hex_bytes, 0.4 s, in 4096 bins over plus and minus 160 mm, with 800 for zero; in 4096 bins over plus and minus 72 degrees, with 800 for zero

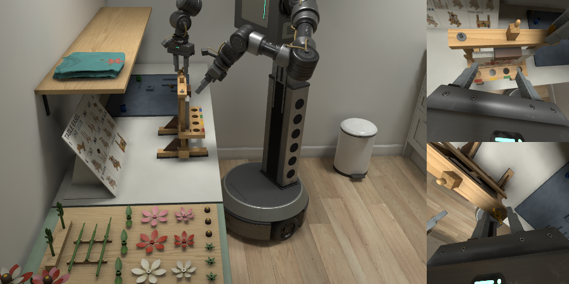R -135 638 1699, -2 100 0, -86 -1 52, 37. L -45 660 1569, -61 78 14, 22 -1 98, 82. Base. Camera 1734, 0 51 86, 100 -1 0

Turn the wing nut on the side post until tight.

8057FE8027FF7FF818EE4800800800800800800412800800800
